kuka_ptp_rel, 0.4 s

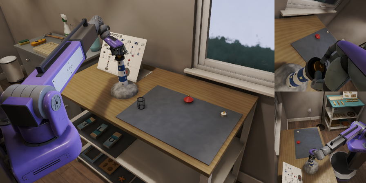R joints -43 97 174 -37 -104 97, 594 354 1050, 0 -1 -100, 49 -87 1, 6, tips 17 28 106, 18 65 104, 7 33 70, -8 28 64, -17 31 57. Torso joints 676. Camera 23 -703 1565, 45 71 -54, 81 -58 -9

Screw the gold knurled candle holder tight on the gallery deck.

PTP_REL {A1 0.00, A2 -0.04, A3 3.6, A4 0.17, A5 -0.89, A6 2.09}
GRIP(0.0)
